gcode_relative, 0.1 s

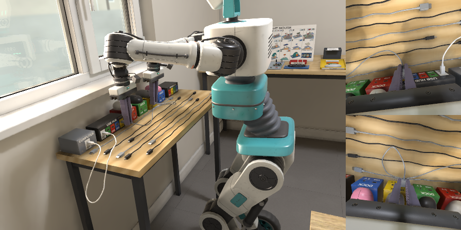R 498 -121 42, 13 -1 -99, 7 100 0, 15. L 496 136 36, 0 0 -100, 8 100 0, 8. Base. Camera -147 1071 471, 39 -85 -36, -92 -38 -9

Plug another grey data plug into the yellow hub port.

T1 G91 G1 X0.0 Y0.0 Z0.0 A0.0 B0.0 C0.0 S0.0
T2 G91 G1 X3.0 Y-0.5 Z0.3 A-0.1 B-0.4 C0.1 S8.8
M100 (base) -0.3 0.1 0.0
